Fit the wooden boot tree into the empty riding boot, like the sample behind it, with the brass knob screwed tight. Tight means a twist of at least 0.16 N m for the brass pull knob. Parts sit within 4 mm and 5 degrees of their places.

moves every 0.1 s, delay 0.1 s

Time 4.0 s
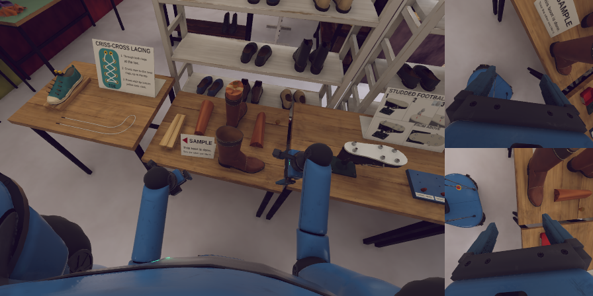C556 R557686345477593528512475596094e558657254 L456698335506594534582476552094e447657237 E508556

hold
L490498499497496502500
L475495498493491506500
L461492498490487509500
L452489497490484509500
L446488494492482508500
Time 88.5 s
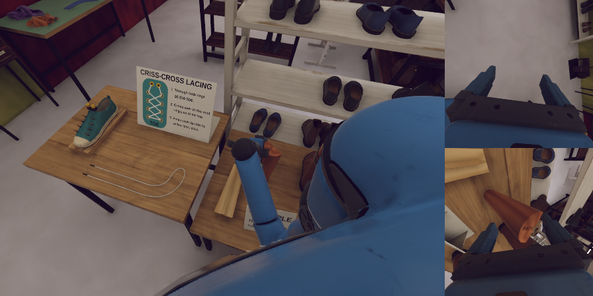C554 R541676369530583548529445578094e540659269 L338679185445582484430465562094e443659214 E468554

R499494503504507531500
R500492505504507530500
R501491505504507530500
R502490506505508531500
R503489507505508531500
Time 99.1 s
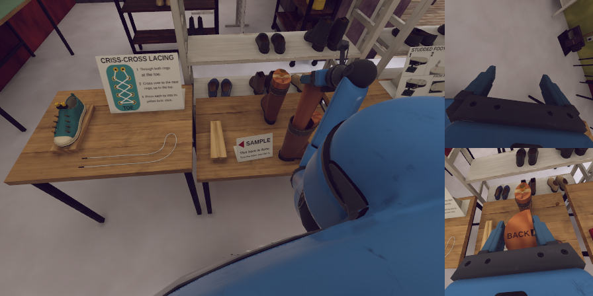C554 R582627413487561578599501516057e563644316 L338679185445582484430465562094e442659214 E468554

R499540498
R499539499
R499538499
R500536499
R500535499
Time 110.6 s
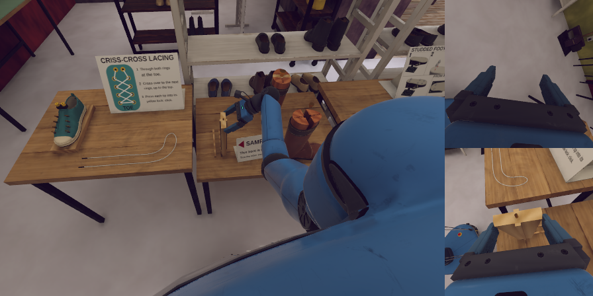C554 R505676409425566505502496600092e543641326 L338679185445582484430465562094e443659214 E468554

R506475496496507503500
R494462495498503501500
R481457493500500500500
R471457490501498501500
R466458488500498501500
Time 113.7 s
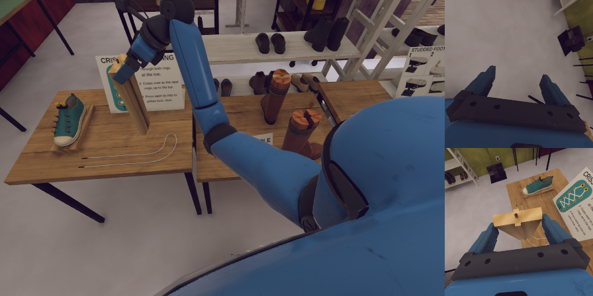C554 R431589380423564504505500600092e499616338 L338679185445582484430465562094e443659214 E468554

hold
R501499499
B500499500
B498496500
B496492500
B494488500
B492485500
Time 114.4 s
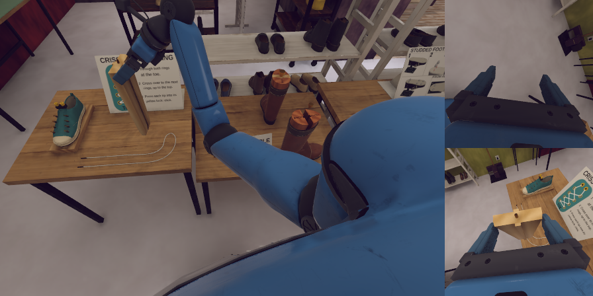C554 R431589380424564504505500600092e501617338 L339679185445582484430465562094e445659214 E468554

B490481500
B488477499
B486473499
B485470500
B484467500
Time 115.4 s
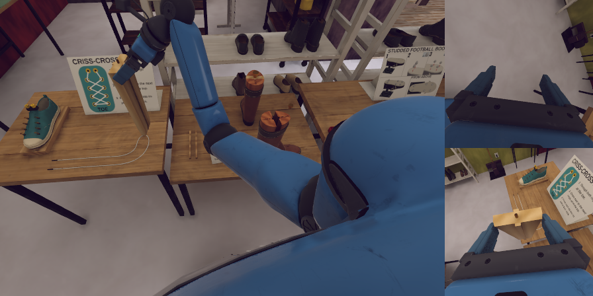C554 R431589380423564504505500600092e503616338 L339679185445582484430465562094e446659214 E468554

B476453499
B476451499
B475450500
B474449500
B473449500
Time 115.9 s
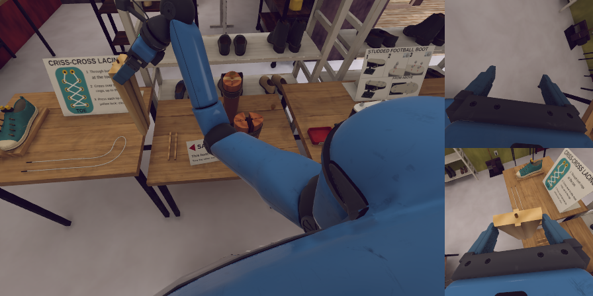C554 R431589380423564504505500600092e500616338 L339679185445582484430465562094e443659214 E468554

B473449500
B474449499
B474449499
B475450500
B475451500
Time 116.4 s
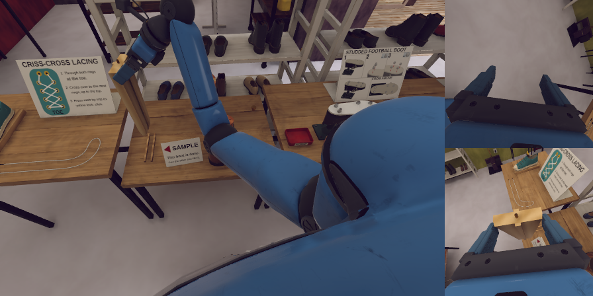C554 R431589380423564504505500600092e502617338 L338679185445582484430465562094e446659215 E468554

B476452500
B476454500
B477456500
B479458499
B480460499
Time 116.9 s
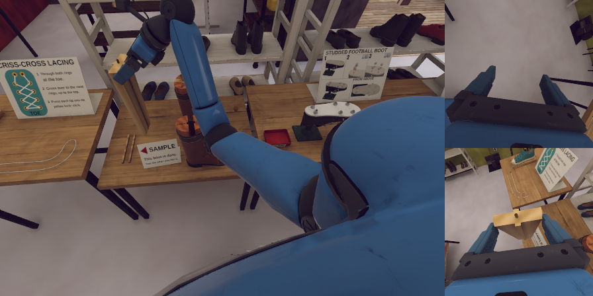C554 R431589380423564504505500600092e502616338 L338679185445582484430465562094e445659215 E468554

B481463500
B483467500
B485470500
B486473500
B488476500
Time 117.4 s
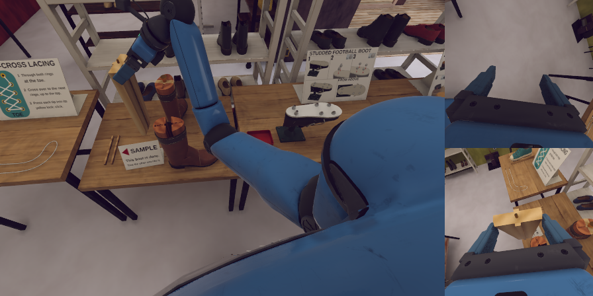C554 R431589380423564504505500600092e499616338 L338679185445582484430465562094e442659214 E468554

B490480500
B491483500
B493487500
B496491500
B498495500
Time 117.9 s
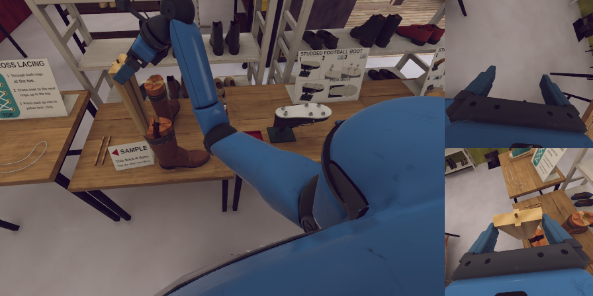C554 R430589380423564504505500600092e499616338 L338679185445582484430465562094e442659214 E468554

hold
hold
hold
hold
hold
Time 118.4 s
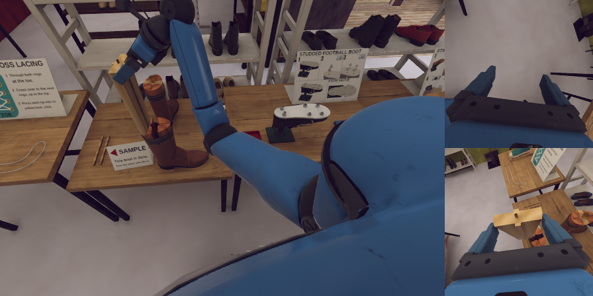C554 R431589380423564504505500600092e500616338 L339679185445582484430465562094e443659214 E468554

hold
hold
hold
hold
hold
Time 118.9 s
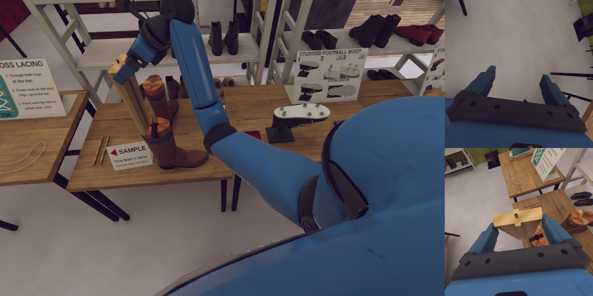C554 R431589380423564504505500600092e500616338 L338679185445582484430465562094e443659214 E468554

hold
hold
hold
R501502513500495500500
R502506526500491500500
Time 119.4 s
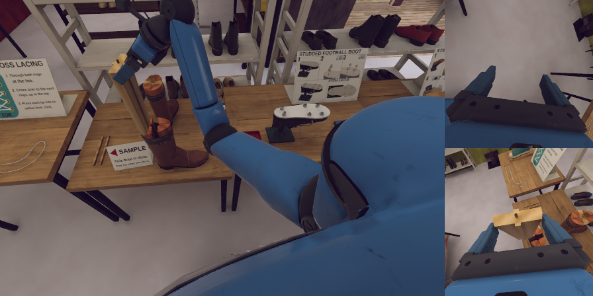C554 R431590382423564502502500600092e500615339 L338679185445582484430465562094e443659215 E468554

R503509532500489501500
R504510531500489501500
R504510524500491500500
R502510515501493500500
R501510506501496501500
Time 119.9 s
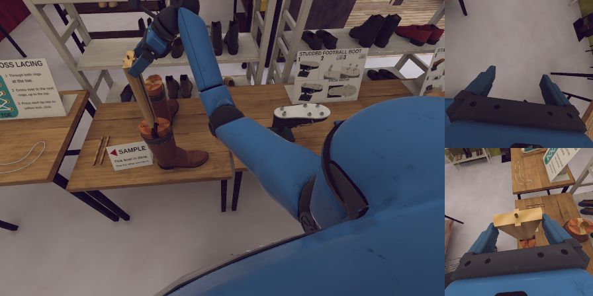C554 R432596396424564487484500599092e504607346 L338679184445582484430465562094e443659214 E468554

R501510501
R501511499
R501511500500500500500
R500512500
R500511499
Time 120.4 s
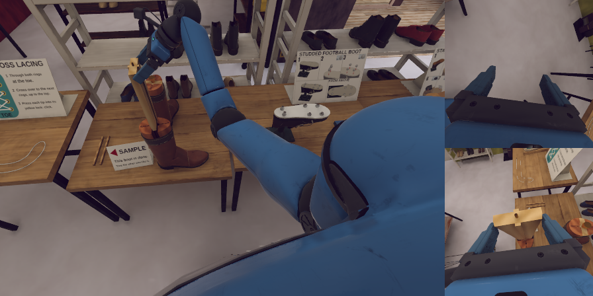C554 R432603397424564487483499598092e505610345 L338679185445582484430465562094e443659214 E468554

R500507499
R500502499
hold
R501499499
hold
hold
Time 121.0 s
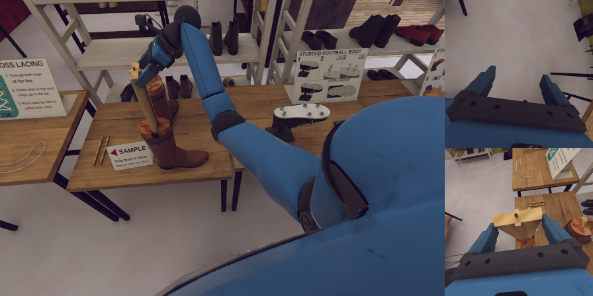C554 R432605397424564487483500598092e505612344 L338679185445582484430465562094e443659214 E468554

R500505500
R500512499
R500518499
R500520499
R500525499
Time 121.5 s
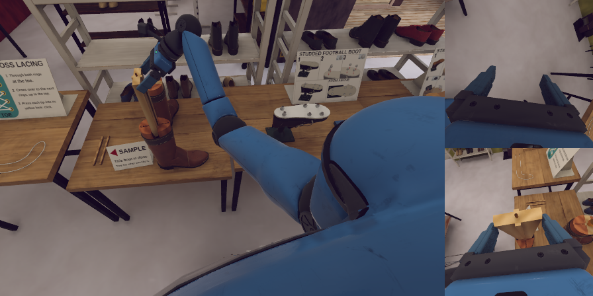C554 R432613397424564487483500598092e506616342 L338679185445582484430465562094e443659214 E468554

R500528499
R500532499
R500534499499500500500
R500534499
R500533499
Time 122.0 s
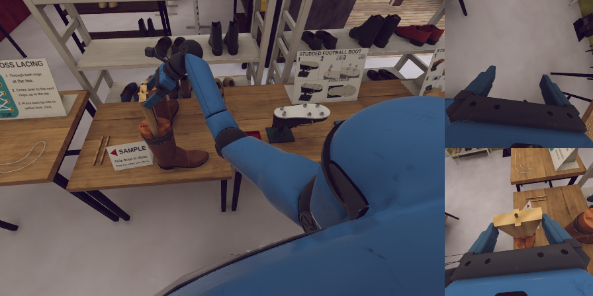C554 R431632397424564487482500598092e508623337 L338679185445582484430465562094e443659214 E468554

R500532499
R500531499
R500530499
R500530499
R500529499
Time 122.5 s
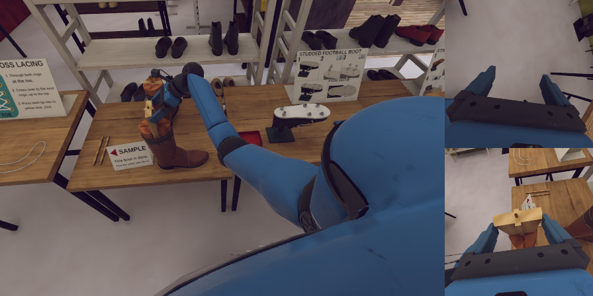C554 R430652396424564487482500598092e509628334 L338679185445582484430465562094e443659214 E468554

R500528499
R500525499
R500523499
R500520499
R500517499
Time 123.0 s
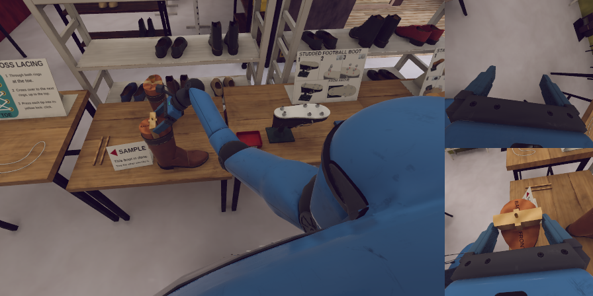C554 R430665396424564487483500598092e510630332 L338679185445582484430465562094e443659214 E468554

R500514499
R501511499
R501506499
R501502499
hold
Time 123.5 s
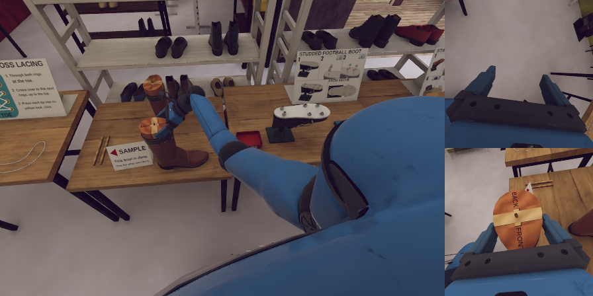C554 R430670396424564487483500598092e510630332 L338679185445582484430465562094e443659214 E468554

hold
R500501499
hold
E503500
E519500
E547500
E575500
E589500
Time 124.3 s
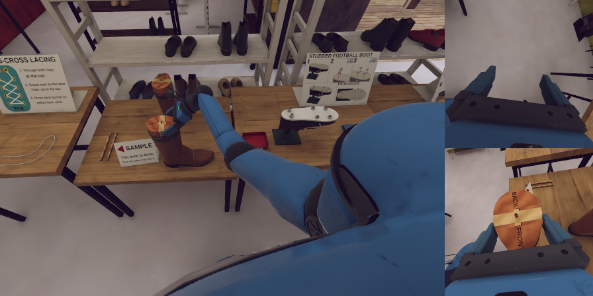C554 R449670403423564496494500600092e521630331 L334679204443582490438465570094e441659221 E475554

E581500
E553500
hold
hold
hold
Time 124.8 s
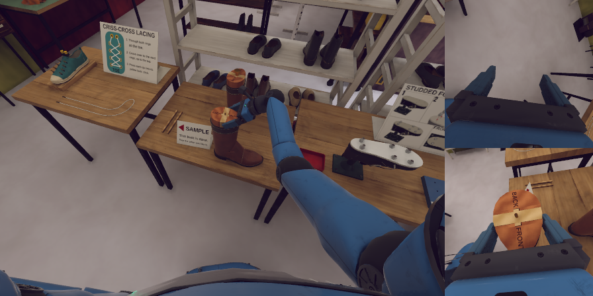C554 R507670411426564521527500596092e552630318 L333679259443582509464465586094e440659241 E494554

hold
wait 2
R499501499499499500510
hold
R501501499
R507498497
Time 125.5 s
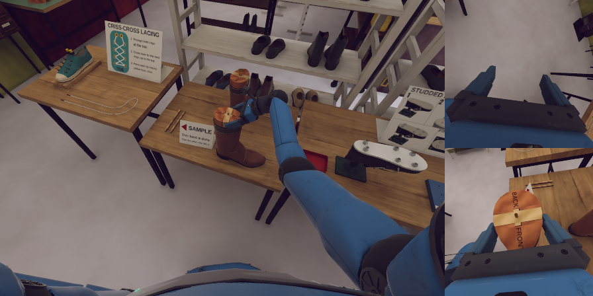C554 R508670410426564521527500596094e552629318 L333679260443582510464465587094e440659241 E494554

R513493495
R516482496
R516474496501499499500
R515473496503495494500
R515478497504490489500
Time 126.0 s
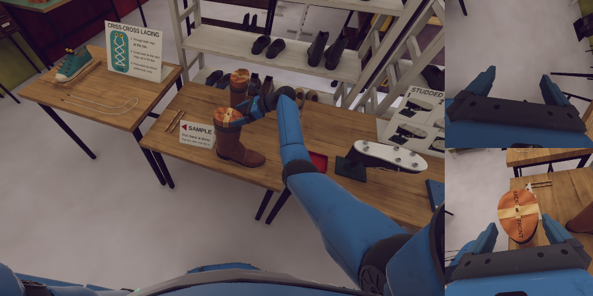C554 R516662408427565520525498597094e555631317 L333679260443582510464465587094e440659241 E494554

R515487500507484485500
R516496502510481481500
R516502504513480479500
R517504506514480479500
R517505508514481480500
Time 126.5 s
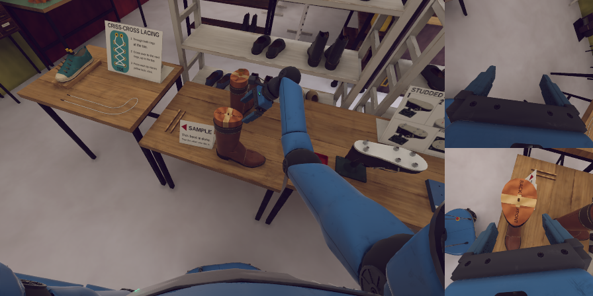C554 R525658409449585514485475596094e554624323 L333679260443582510464465587094e440659241 E494554

R518507509515481480500
R518510510515481480500
R518511511515481479500
R519512511515482479500
R520513512515482479500
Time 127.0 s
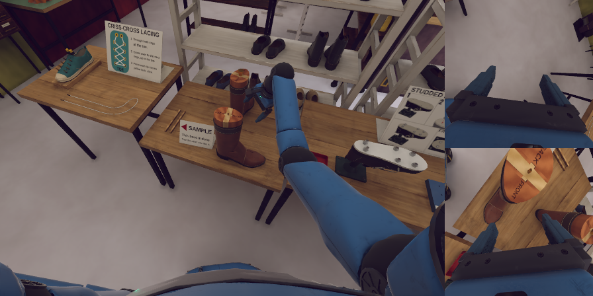C554 R535663415475594524445466576094e551625322 L333679260443582510464465587094e440659241 E494554

R520513514514482479500
R519515514513482478500
R520516515513482478500
R521518515512482477500
R520518515512483477500
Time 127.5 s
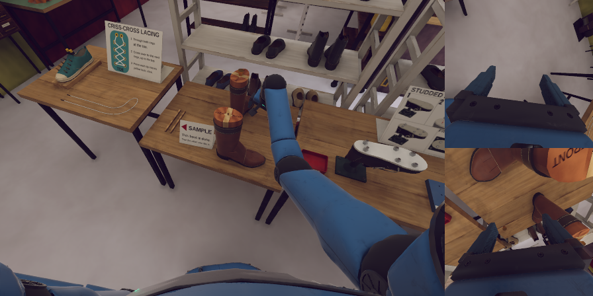C554 R546671423502590544412481542094e549630317 L333679260443582510464465587094e440659241 E494554

R518517514510485479500
R511510508506491487500
hold
R500500500
hold
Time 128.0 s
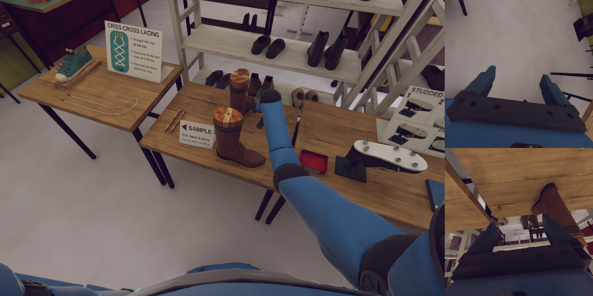C554 R552677427514582556403500524094e548633315 L333679260443582510464465587094e440659241 E494554

R500500500
hold
hold
R500500501
hold
R500500500
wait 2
B501499500
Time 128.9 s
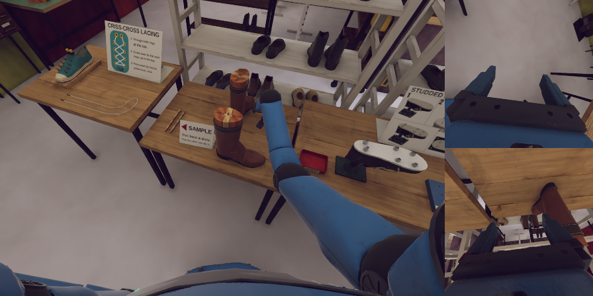C554 R552677427514582556403500524094e548633315 L333679260443582510464465587094e440659241 E494554

B505494500
B511487500
B517480500
B522475500
B526470500
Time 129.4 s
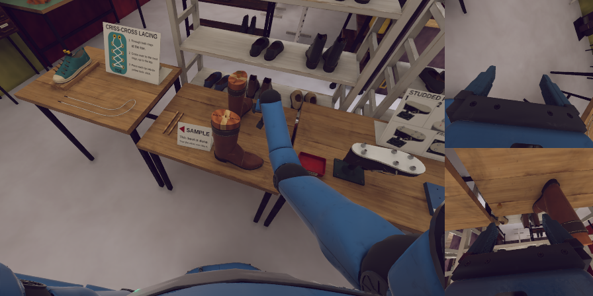C554 R552676428514582556403500525094e551633318 L334679261444582510464465587094e443659244 E494554

B529465499
R500500500 B532462499
B534461500
B534460500
B534459500
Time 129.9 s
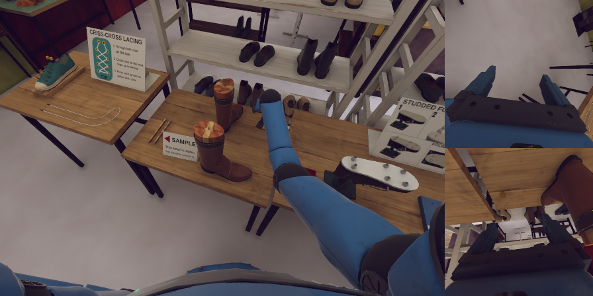C554 R552677428514582556403500525094e551633317 L333679260443582510464465587094e442659244 E494554

B534460500
B532463500
B528467499
B524471499
B520476500
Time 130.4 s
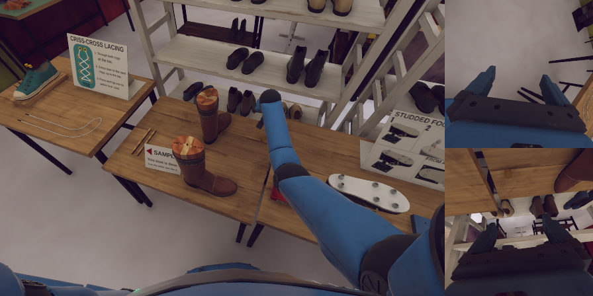C554 R552678427514582555403500525094e549633315 L333679260443582509464465587094e441659242 E494554

B516482500
B510489500
hold
hold
hold
